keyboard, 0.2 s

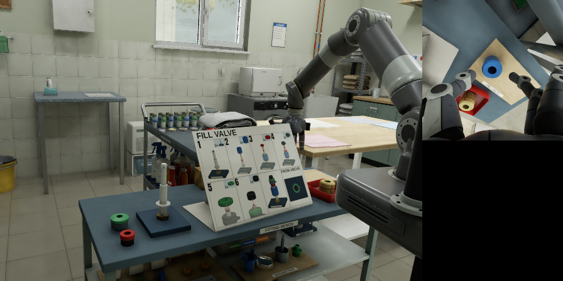R 350 377 1347, 0 100 0, 38 0 93, 72, tips 0 -48 176, 30 123 158, 0 47 178, -30 124 157. Camera 1259, 1 23 97, 100 -5 0

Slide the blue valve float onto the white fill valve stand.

> d3 f19 s1
